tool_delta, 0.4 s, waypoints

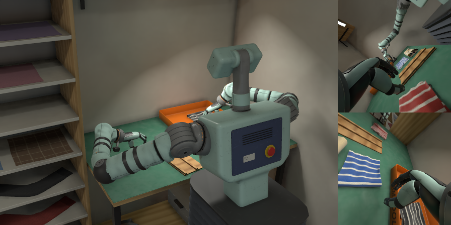R 243 930 1788, 2 100 0, -100 2 3, 33, tips 13 17 104, 18 62 105, 3 62 105. L -108 922 1507, 42 88 23, -77 48 -43, 30, tips 13 -18 105, 18 -60 106, 4 -60 105. Base. Camera 1013, 1 44 90, 100 -2 0

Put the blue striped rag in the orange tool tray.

R546496513491502444499t500499500i500500500m500500500 Lt500500500i500500500m500500500 B500500500
